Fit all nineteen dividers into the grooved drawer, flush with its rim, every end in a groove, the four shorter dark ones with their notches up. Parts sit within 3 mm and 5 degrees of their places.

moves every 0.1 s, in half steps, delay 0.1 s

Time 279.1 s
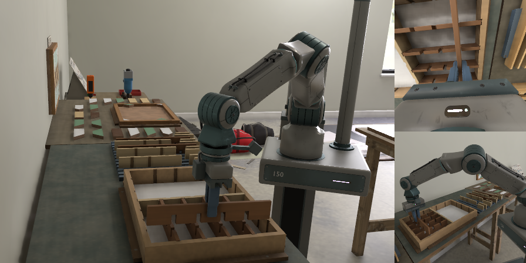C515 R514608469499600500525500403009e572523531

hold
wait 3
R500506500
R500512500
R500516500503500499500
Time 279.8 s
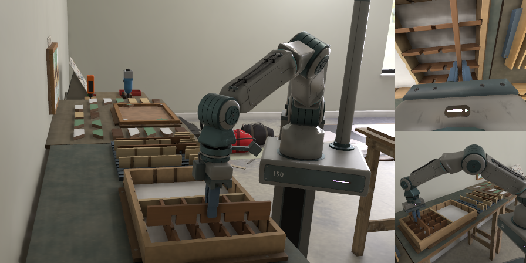C515 R514609469498600500525500403009e572523531

R500514500
R502510501
R503508502
R502506501499500497500
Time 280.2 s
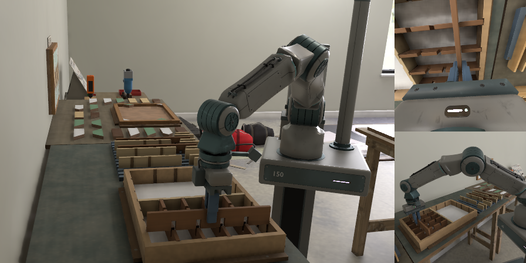C515 R514612469499600501525501403009e572525530

R500508500500500496500
R500516500
R500522500
R500526500
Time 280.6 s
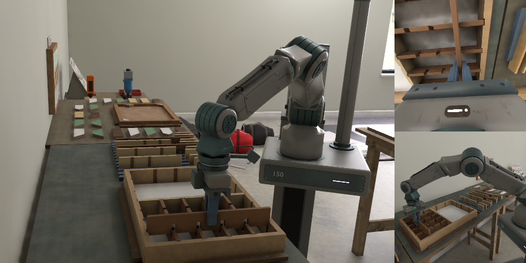C515 R514614469501600501525501403009e570526529

R500528500
R500526500
R500524500
R500516500
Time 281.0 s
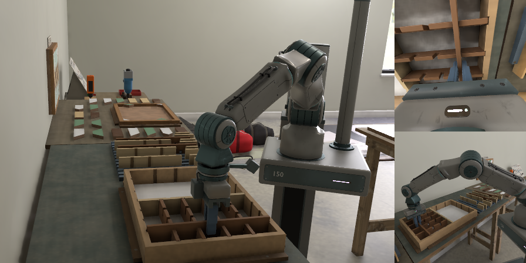C515 R514619469501600501525501403009e570528528

R500510500
R500504500
hold
hold
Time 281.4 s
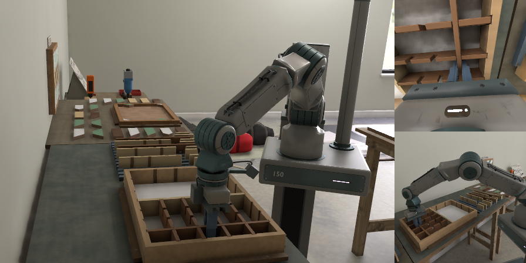C515 R514622469501600501525501403009e570529528

R500502500500500500513
hold
hold
hold
R502488501
